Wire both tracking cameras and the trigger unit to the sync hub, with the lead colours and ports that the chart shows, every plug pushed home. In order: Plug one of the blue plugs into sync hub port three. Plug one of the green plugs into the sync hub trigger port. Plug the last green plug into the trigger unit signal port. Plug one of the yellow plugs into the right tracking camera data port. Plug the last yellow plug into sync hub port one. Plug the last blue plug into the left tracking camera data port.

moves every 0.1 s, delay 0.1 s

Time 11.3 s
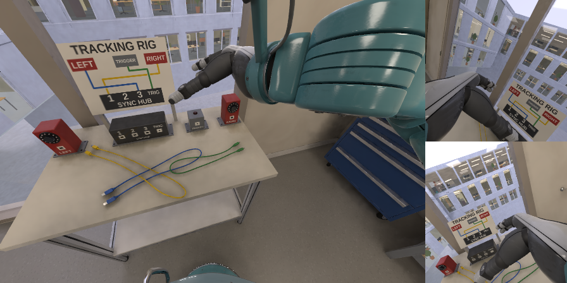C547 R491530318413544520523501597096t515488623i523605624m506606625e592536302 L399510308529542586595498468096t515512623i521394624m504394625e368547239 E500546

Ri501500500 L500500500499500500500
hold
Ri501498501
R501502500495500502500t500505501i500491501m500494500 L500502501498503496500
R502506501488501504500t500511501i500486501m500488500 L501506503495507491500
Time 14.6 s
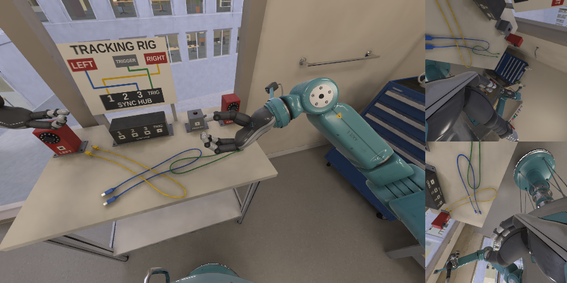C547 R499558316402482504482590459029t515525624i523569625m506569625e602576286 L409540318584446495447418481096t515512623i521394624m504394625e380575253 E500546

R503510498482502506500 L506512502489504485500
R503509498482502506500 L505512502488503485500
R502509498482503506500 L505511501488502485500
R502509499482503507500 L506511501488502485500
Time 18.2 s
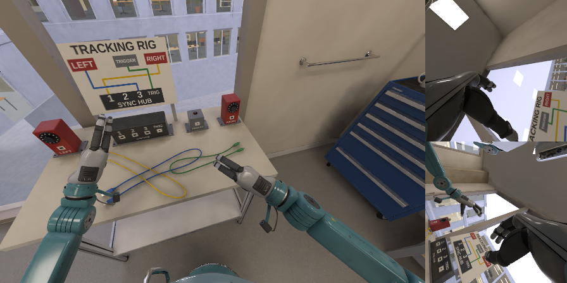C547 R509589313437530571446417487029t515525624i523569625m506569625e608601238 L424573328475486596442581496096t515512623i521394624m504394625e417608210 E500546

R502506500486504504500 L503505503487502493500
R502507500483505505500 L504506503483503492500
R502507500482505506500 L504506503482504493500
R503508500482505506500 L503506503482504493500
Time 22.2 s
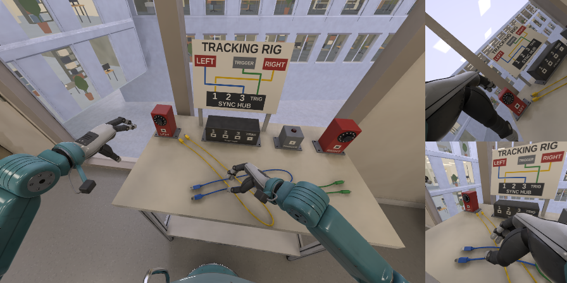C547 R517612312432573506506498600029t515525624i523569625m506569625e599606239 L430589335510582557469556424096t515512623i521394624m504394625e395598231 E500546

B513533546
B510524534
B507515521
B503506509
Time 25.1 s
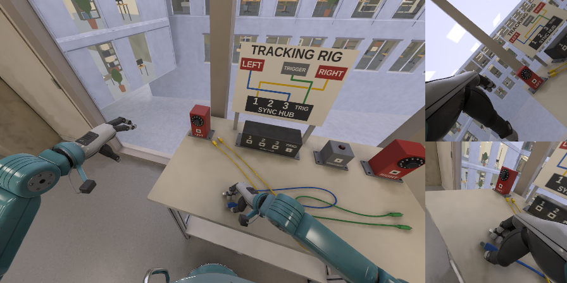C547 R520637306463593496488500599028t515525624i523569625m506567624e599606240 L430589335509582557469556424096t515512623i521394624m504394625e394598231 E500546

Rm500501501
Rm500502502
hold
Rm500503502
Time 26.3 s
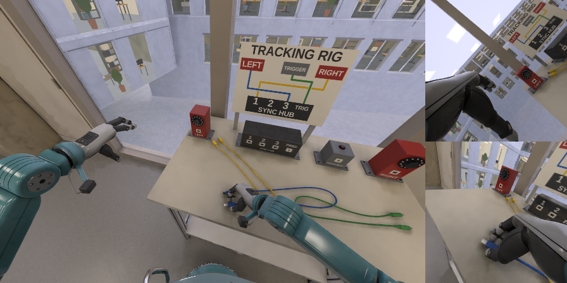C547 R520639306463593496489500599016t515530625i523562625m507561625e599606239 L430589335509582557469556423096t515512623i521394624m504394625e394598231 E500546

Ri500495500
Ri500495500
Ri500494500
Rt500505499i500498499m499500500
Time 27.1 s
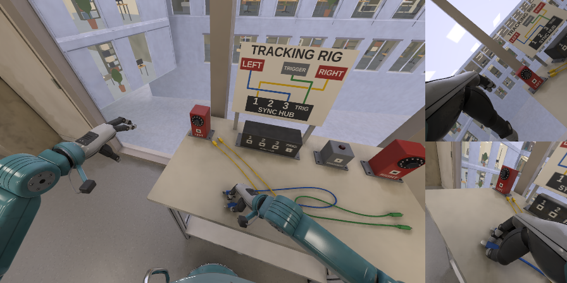C547 R520639306463593495488500599012t515532623i524556626m506560624e599606240 L430589335509582557469556423096t515512623i521394624m504394625e394598231 E500546

Rt501512497i498490496m500495498
hold
hold
Rt501510497i498492497m500496499
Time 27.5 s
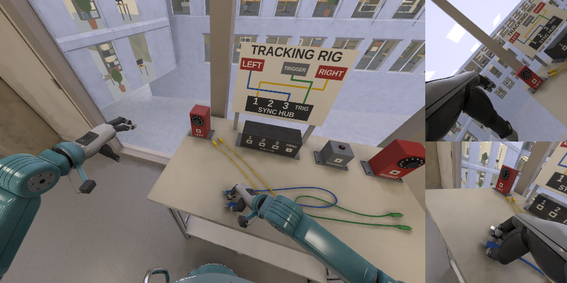C547 R520639306463593495489500599011t515533624i524556625m506560624e599606240 L430589335509582557469556423096t515512623i521394624m504394625e394598231 E500546

Rt501507498m500497499
hold
hold
Ri499493498
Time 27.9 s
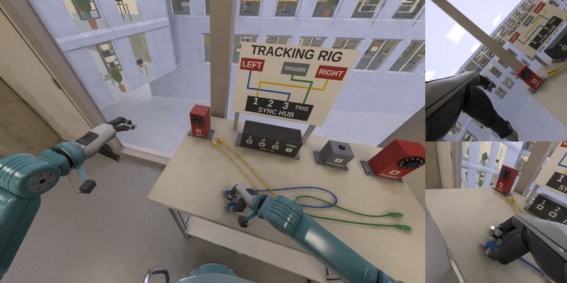C547 R520639306463593495489500599011t515532624i524556625m507560624e599606240 L430589335509582557469556424096t515512623i521394624m504394625e394598231 E500546

hold
R500498500
R500490500
R501481501499501501500e503497508
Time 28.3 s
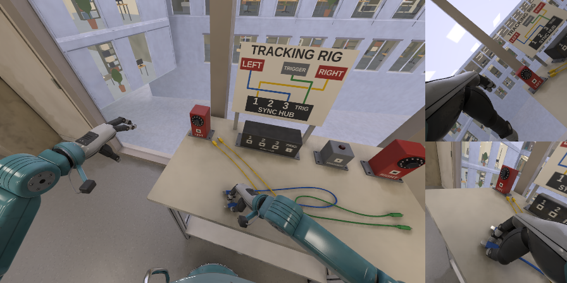C547 R520639306463593495488501599011t515532624i524556626m507560624e599606240 L430589335509582557469556423096t515512623i521394624m504394625e394598231 E500546

R503477503496506506500e503497507
R506479505492510510500
R510482507491512511500
R514485509491513511500
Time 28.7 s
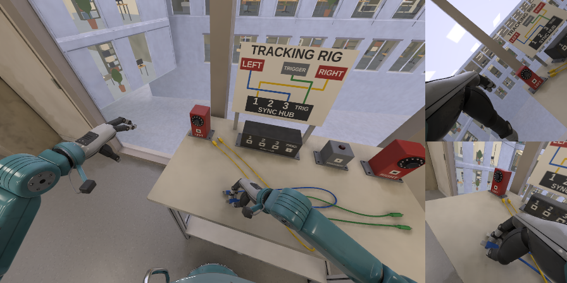C547 R521630307455589493496506600011t515532624i524556626m507560624e600605242 L430589335509582557469556424096t515512623i521394624m504394625e394598231 E500546

R517490511490513512500
R519495513490512512500
R520498514491512511500
R519499514491512511500
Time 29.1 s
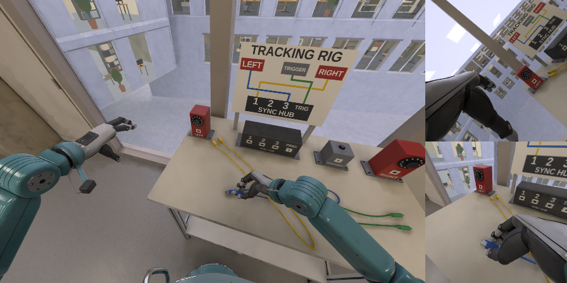C547 R528625312437577490514524596011t515532624i524556626m507560624e603604241 L430589335509582557469556424096t515512623i521394624m504394625e394598231 E500546

R519500513491513511500t502508498i498493497m500498499
R520500513491513511500
R520500513490512511500
R520500513490512511500
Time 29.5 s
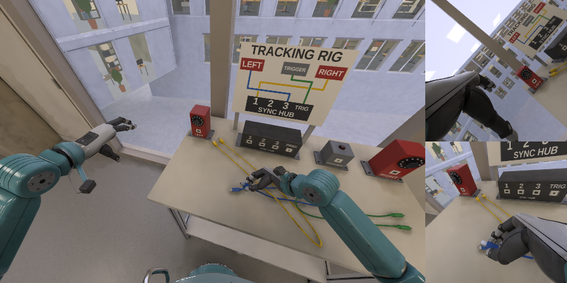C547 R535624317425566493525538589011t515532624i524555625m507560624e604603239 L430589335509582557469556424096t515512623i521394624m504394625e394598231 E500546

R519500513491513511500
R519500513491513512500
R519500512491512512500
R519501512491512511500
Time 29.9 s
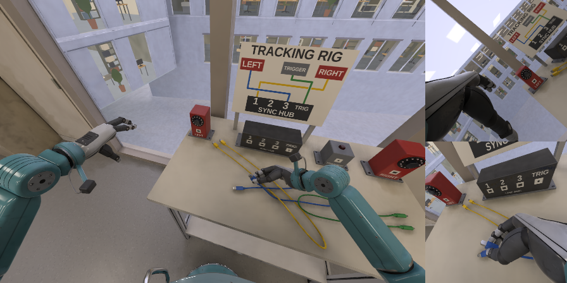C547 R544623324413549501533558575011t515532624i524556625m507560624e604603239 L430589335509582557469556424096t515512623i521394624m504394625e394598231 E500546

R518501512490513511500
R518500513490513511500
R519499513491512511500
R519499512491512511500
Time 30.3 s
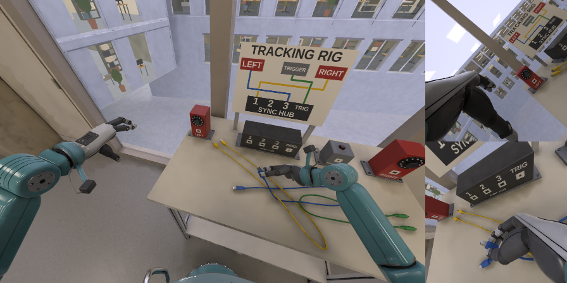C547 R551623329407536510535572561011t515532624i524556625m507560624e604604239 L430589335509582557469556424096t515512623i521394624m504394625e394598231 E500546

R518500512491512511500
R518500512491512511500t503509497i498492497
R518500512491513512500t503508498i498493497
R518501512490513512500
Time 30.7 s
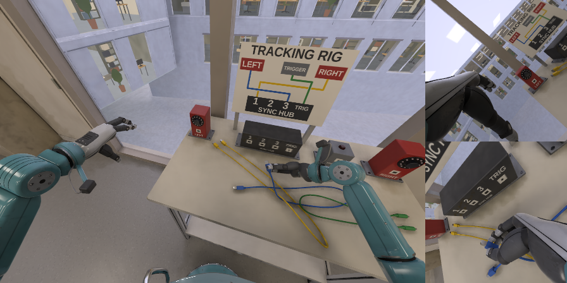C547 R559622335405523523531585544011t515532624i524556625m507560624e603604241 L430589335509582557469556423096t515512623i521394624m504394625e394598231 E500546

R517502513490512511500t502510498i498492497m499497500
R515504514491512511500t502508498m500498500
R513507514491513511500t502510497
R511510515491513511500t502511497i498491497m500497499
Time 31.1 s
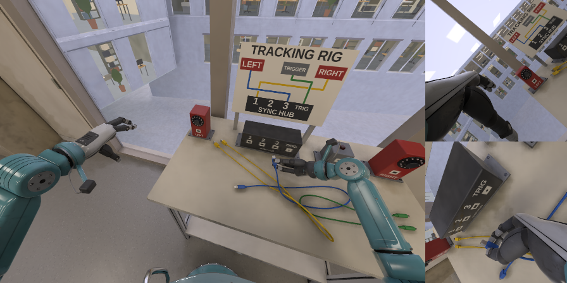C547 R566623342408511538521594525011t516532624i523556625m506559624e601604244 L430589335509582557469556423096t515512623i521394624m504394625e394598231 E500546

R508513515490513511500t502513496i498490496m499496498
R506514515490512511500
R505513515491512511500t502514496i498488496m500495498
R504510516492511509500
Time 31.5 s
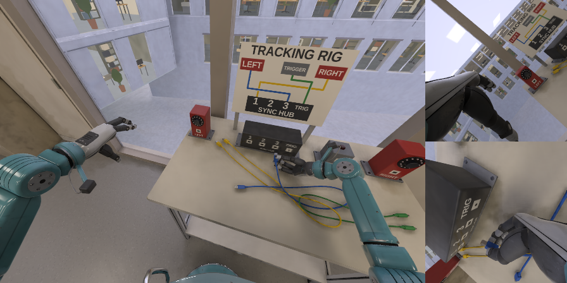C547 R570628350417502556506600506010t515532624i523556625m506559624e596606249 L430589335509582557469556423096t515512623i521394624m504394625e394598231 E500546

R504505515495507505500t502511497i499490496m500497499
R503501512t502509498i499491497m500498500
R502500507
hold
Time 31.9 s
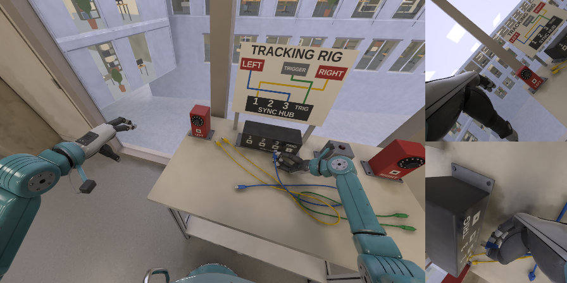C547 R572630356422500562500600500011t515532624i524555626m507559624e595605254 L430589335509582557469556423096t515512623i521394624m504394625e394598231 E500546

hold
R501500500500500501500
R502502504497499508500
R503503508495497514500
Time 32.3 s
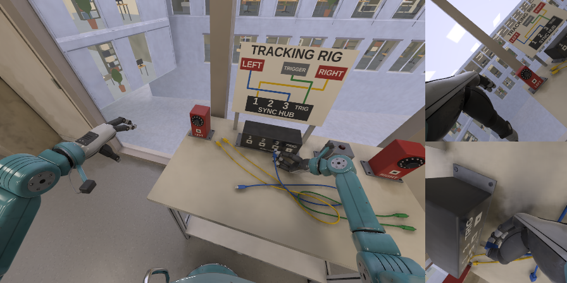C547 R572630356422499562499600500011t515531624i524555626m507559625e595605254 L430589335509582557469556424096t515512623i521394624m504394625e394598231 E500546

R503502509496498512500
R502501508498499506500t502511497i498492496
R501501506499499502500t502513496i497491496m499497498
R501501505t502515496i497490496m499496498
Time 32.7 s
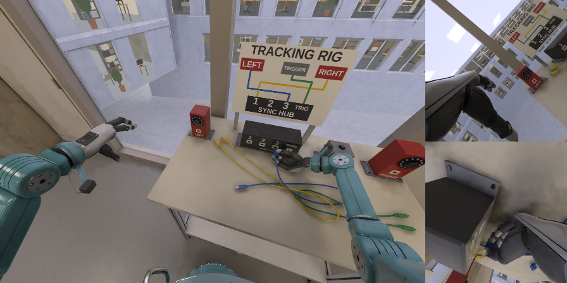C547 R573631359421491560484599494011t515531624i524555626m507558625e594602262 L430589335509582557469556423096t515512623i521394624m504394625e394598231 E500546

R501500504
R501500503
R501500502
Rt502510497i499492496m500499499
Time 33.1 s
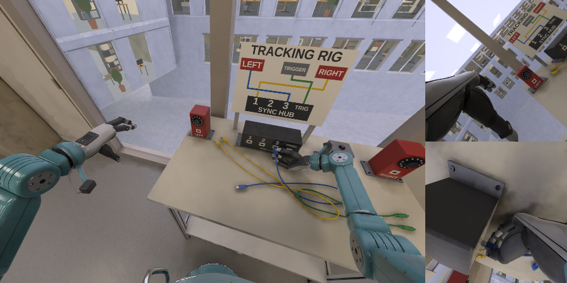C547 R574631361420491560483598493010t515532624i523555626m506558624e594601264 L430589335509582557469556424096t515512623i521394624m504394625e394598231 E500546

Rt502511497i499491496m500498499
Rt502513496i498490496m500497499
R501501502t503515496i498489496
R502500504
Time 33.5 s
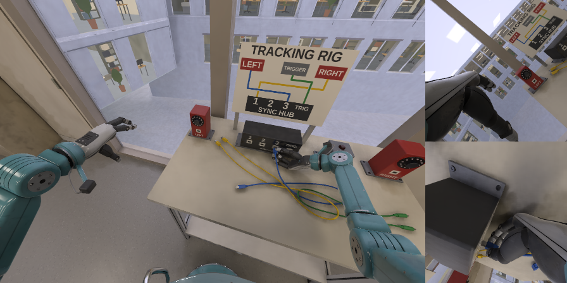C547 R574631361420491560484598493010t515532624i524555625m506558624e594601264 L430589335509582557469556424096t515512623i521394624m504394625e394598231 E500546

R502500507m500496498
hold
R502499504
R501499503
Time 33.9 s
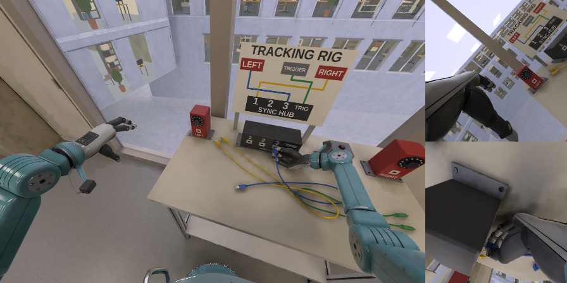C547 R574631362420491560484598493010t515532624i525555626m506558624e594600266 L430589335509582557469556424096t515512623i521394624m504394625e394598231 E500546

hold
hold
hold
hold
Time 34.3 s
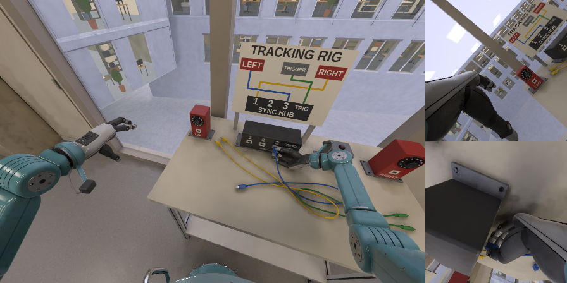C547 R574631362420491560484598493010t515532624i525555626m506558624e594600266 L430589335509582557469556424096t515512623i521394624m504394625e394598231 E500546

R501500501t503511497i497492497m500497499
R500500500t501504499i499497499m500499500
R500500500t500499500i500501500m500501500
R500500499t500499500i501501500m500501500
R496500494502501496500t500498500i500502500m500502500
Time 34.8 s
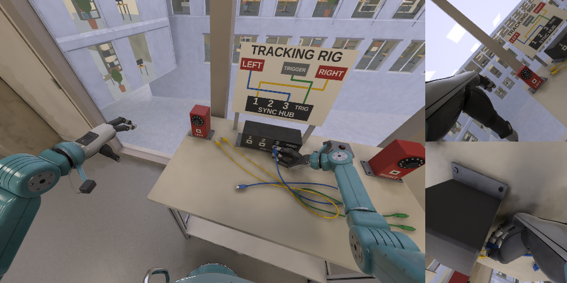C547 R574631362420491560484598493012t515531624i524556626m506559625e594600265 L430589335509582557469556424096t515512623i521394624m504394625e394598231 E500546

R492499488503502491500t500498500i500502500m500503500
R489498484504502489500t500496500i500503500m500505500
R490498485504502490500t500498500m500505500
R493499491503501494500t500499500m500504500
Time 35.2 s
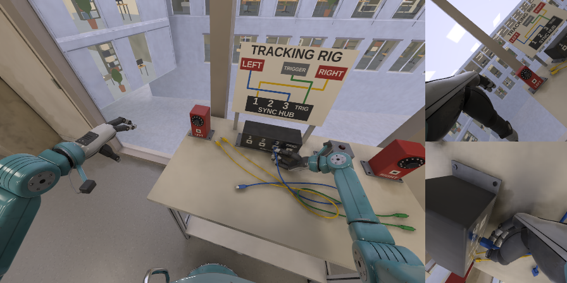C547 R571630357421498562496600499018t514528625i525560626m506562624e594605255 L430589335509582557469556424096t515512623i521394624m504394625e394598231 E500546

R497500496501500498500t500501500m500503500
hold
hold
R501501500t501504500i499495499m500501501
R503501501t501506500i499493499m500498501
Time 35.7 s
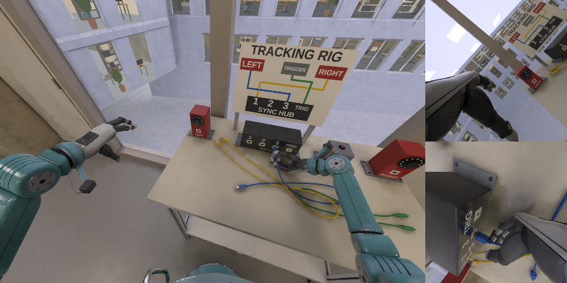C547 R570630356422500562500600500019t515528625i525560626m506564624e594606253 L430589335509582557469556424096t515512623i521394624m504394625e394598231 E500546

hold
Rt500505500i500495500m500496501
R500499501t500505500i500495500m500496500
Rt500505500i500496500m500495500
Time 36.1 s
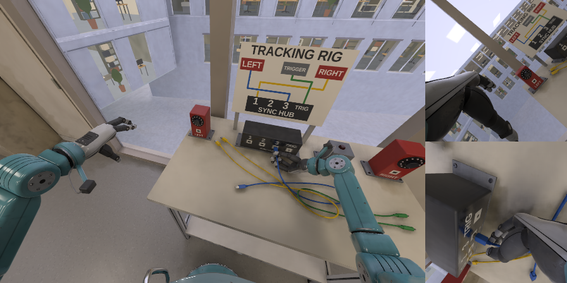C547 R570630356422500562500600500009t515534625i524554625m506561625e594605254 L430589335509582557469556423096t515512623i521394624m504394625e394598231 E500546

R500499503t500505500m500495500
R500499504t500505500i500499500m500495500
R501498507t500506500m500495500
R502497510m500495500
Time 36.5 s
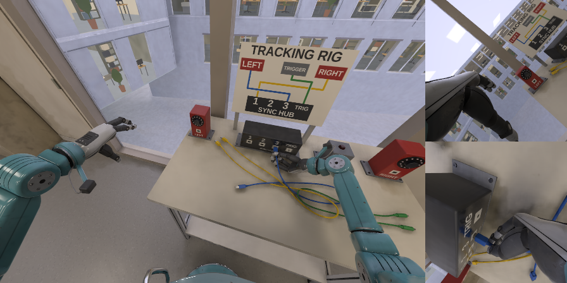C547 R570630356421500562500600500001t515538625i524552626m506555625e594605254 L430589335509582557469556424096t515512623i521394624m504394625e394598231 E500546

R504497511t501502499m500495500
R505496512m500495500
R505496511t501504499i499496499m500499500
R505495511t502511497i499494498m500498498
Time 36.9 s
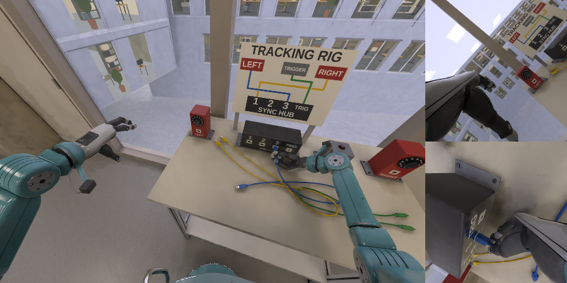C547 R570630358421501561500600499000t513539625i524552626m506550626e594604257 L430589335509582557469556424096t515512623i521394624m504394625e394598231 E500546

Rt503517495i498491497m500496497
Rt504520493i498490496m499493496
hold
hold
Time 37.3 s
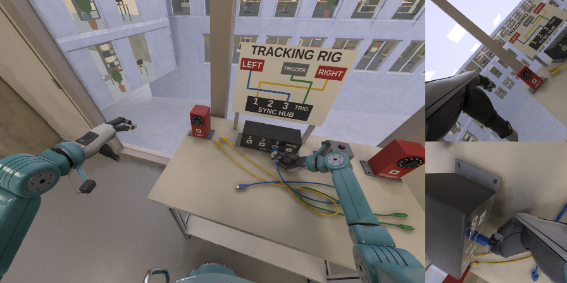C547 R571630359421501561500600498000t513541625i523552626m506549625e594604258 L430589335509582557469556424096t515512623i521394624m504394625e394598232 E500546

Lm500501500
Li498500500m500515500
Li496500500m500547485
Li495500500m501556465
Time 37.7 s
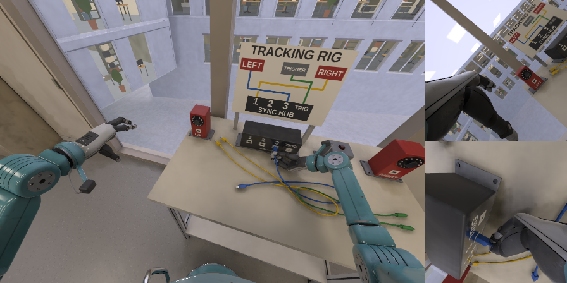C547 R571630359421501561500600498000t513541625i523552626m505549625e594604258 L430589335509582557469556424096t515512623i521394624m504397625e394598232 E500546

Li496500500m502544453
Lm502519463
hold
hold
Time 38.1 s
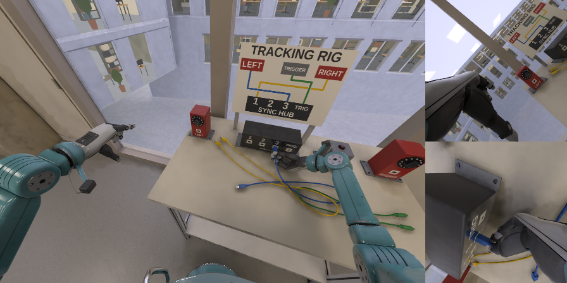C547 R571630359421501561500600498000t513541625i523552626m505549625e594604258 L430589335509582557469556424072t515512623i516395624m506456578e394598232 E500546

Lm500501498
R503496507502501500500t504515494i499492497m500497497 L507505502498499498500t500495501i500510501
R501498502501500500500t503503498i501503500m501505499 L519511501495498495500t500489502i500516501
R501500500t502489500i501512500m501515501 L530517500493496493500t500488501i500516497
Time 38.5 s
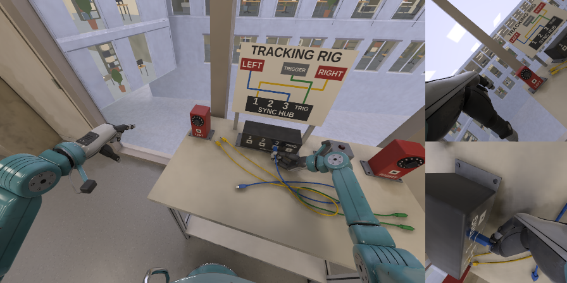C547 R571630359421501561500600498000t513542625i524552626m505549625e594604258 L431589335510582556470556423070t515511623i516397624m506457575e395599232 E500546

R501500500t501483500i501513499m501518501 L536520499492495491500t500489499i500513489
R501500500499500496500t501482500i501516499 L538521498492495490500t500490494i501512483
R500498499496500488500t500489500i499510499 L538521497491495490500t500489488i501510486
R503498497494500483500t500497500i499504500m500505500 L538522498491495490500t501488484i501510493
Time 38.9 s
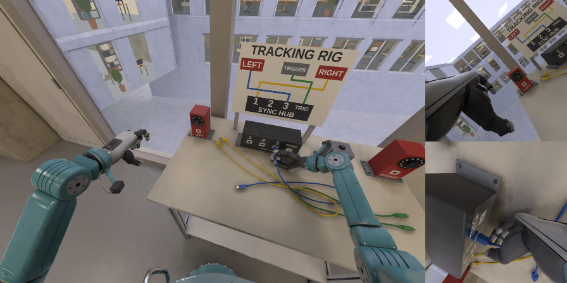C547 R571630358421505561504600497025t515526624i525567625m506565625e596604257 L448599334519587546484549414041t516494622i516421612m506457574e412609235 E500546

R507496494494500482500m500504500 L539522498491495490500t501490487i501510498
R512491489494500481500m500501500 L538521498491495491500t501488492i500505500
R518486483494499481500 L536520497492495491500t500490497i500505500e530507500
R518485484498496484500m500499500 L527515498494496493500t500495499e515503500
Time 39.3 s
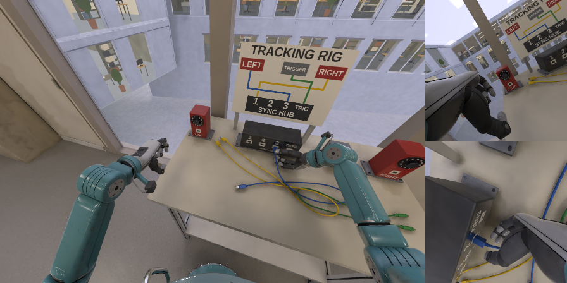C547 R574629355425529560528595490030t515525624i524569625m506570625e600601256 L463607333527589537496540408024t517482607i517430608m506457574e425613236 E500546

R512489492505490490500 L513508499
R506491498509486493500 L503502500499500499500
R503491499511484494500 L500500500t500497500
R503491498511484495500
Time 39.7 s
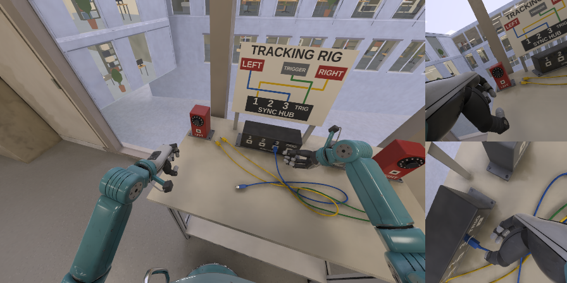C547 R579624351425540553546589499029t515525624i524569625m506569625e606598254 L470612332532589533501535406017t517477606i517432608m506457574e430614236 E500546

R503491498511485495500
R502491499511485494500 Lt500500499i500503499m500500499
R501491499511485494500 Lt500499500i500501500m500499500
R501491498511485493500 Lt500499499i500502499
